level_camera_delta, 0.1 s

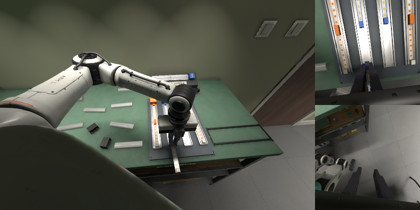R 441 347 -117, 0 100 0, 91 0 -43, 38. L 67 464 225, 0 100 0, 100 0 9, 11. Base. Head 30 46. Camera 499, 0 72 70, 100 0 0

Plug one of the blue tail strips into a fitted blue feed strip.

R500500500 L500500503500500500489 B500500500
